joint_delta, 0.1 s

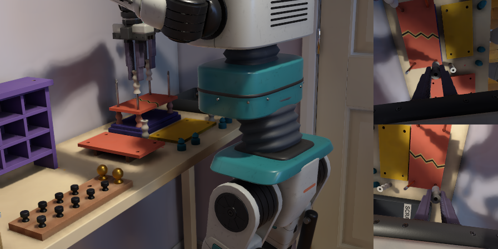R joints 100 21 -103 57 -77 87 114, 603 -179 196, 1 0 -100, 98 18 1, 22. L joints 107 5 -108 75 110 -79 -14, 490 -13 196, 1 0 -100, -99 -17 -1, 22. Torso joints 394. Base. Camera -673 1049 510, 64 -71 -29, -75 -66 -4

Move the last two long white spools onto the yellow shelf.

R538491512477517547488478 L541499521481535455485478 T499 B500500500
